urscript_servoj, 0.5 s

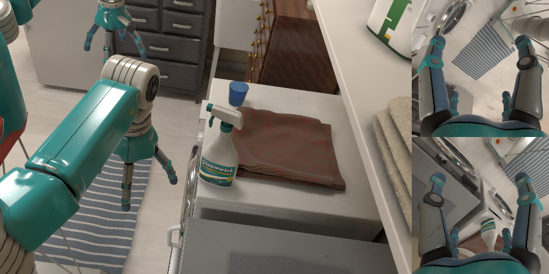R joints 99 30 -69 85 101 -96 -14, 445 -29 1134, 0 0 -100, 0 100 0, 126, tips 0 -73 123, 72 0 123, 0 72 123, -72 0 123. L joints 82 94 -54 130 -63 98 -31, 310 332 1170, 0 0 -100, 0 -100 0, 126, tips 0 73 123, 73 0 123, 0 -73 123, -73 0 123. Torso joints 507. Camera 562 -450 1660, 1 72 -69, 99 9 11
servoj([1.7232, 0.5224, -1.2113, 1.4794, 1.7616, -1.6794, -0.2433]) # right
rq_move(0) # right
set_thumb([0.000, -0.073, 0.123]) # right
set_index([0.072, 0.000, 0.123]) # right
set_middle([0.000, 0.072, 0.123]) # right
set_ring([-0.072, 0.000, 0.123]) # right
servoj([1.4339, 1.6387, -0.9434, 2.2695, -1.1044, 1.7048, -0.5447]) # left
rq_move(0) # left
set_thumb([0.000, 0.073, 0.123]) # left
set_index([0.073, 0.000, 0.123]) # left
set_middle([0.000, -0.073, 0.123]) # left
set_ring([-0.073, 0.000, 0.123]) # left
set_torso([0.507])

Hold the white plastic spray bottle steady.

servoj([1.6884, 0.5168, -1.1978, 1.5066, 1.7186, -1.5906, -0.1733]) # right
servoj([1.4408, 1.5632, -0.9543, 2.2036, -1.1516, 1.7084, -0.4989]) # left
rq_move(40) # left
set_thumb([0.000, 0.059, 0.123]) # left
set_index([0.059, 0.000, 0.123]) # left
set_middle([0.000, -0.059, 0.123]) # left
set_ring([-0.059, 0.000, 0.123]) # left
